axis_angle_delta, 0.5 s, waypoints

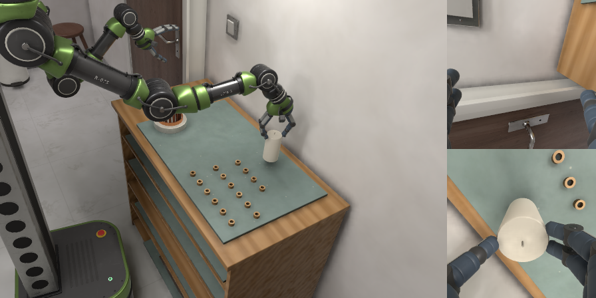R 799 -254 1017, 1 0 -100, -96 30 -1, 49, tips 0 -33 145, 12 33 146, -12 33 147. L 576 326 1126, 91 19 -38, -37 -8 -93, 126, tips 0 75 145, 12 -74 147, -12 -74 147. Base. Camera 166 -1184 1825, 33 70 -63, 92 -37 6

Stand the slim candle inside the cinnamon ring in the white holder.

right position: -9.9 12.2 11.7; rotation: -0.28 0.96 0.02 0.4; gripper: 3.4; thumb: 0.0 2.1 -0.6; index: 0.0 -1.8 -0.4; middle: 0.0 -1.8 -0.4
left position: 0.0 0.1 0.0; rotation: -0.97 0.23 -0.08 0.1
base: 0.0 0.0 0.0
